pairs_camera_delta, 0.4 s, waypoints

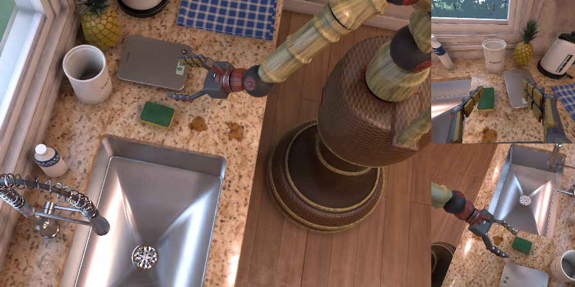R -103 -186 1509, -77 -10 63, 33 -91 26, 96. Camera 2450, 5 -36 -93

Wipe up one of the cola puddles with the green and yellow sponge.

position x=-32 y=+66 z=+51 rotation rx=-6.7 ry=+4.8 rz=-3.4 grip=-1
